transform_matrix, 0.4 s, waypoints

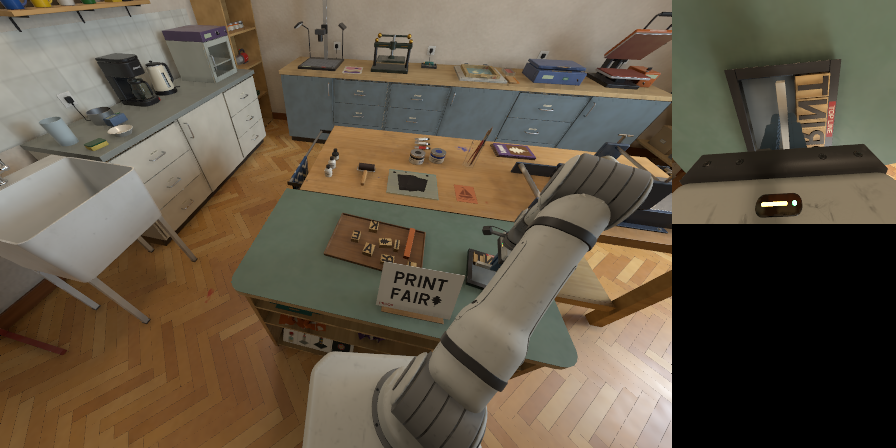R 503 -389 58, 0 0 -100, 94 -35 0, 11. Base. Camera 4 155 769, 69 4 -73, 6 -100 0
matrix: 0.352 0.936 0.003 0.503 0.936 -0.352 0.000 -0.389 0.001 0.003 -1.000 0.058; gripper: 0.011
base: 0.000 0.000 0.000

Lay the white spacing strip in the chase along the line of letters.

matrix: 0.351 0.936 -0.005 0.503 0.936 -0.351 -0.022 -0.387 -0.022 0.003 -1.000 0.050; gripper: 0.006
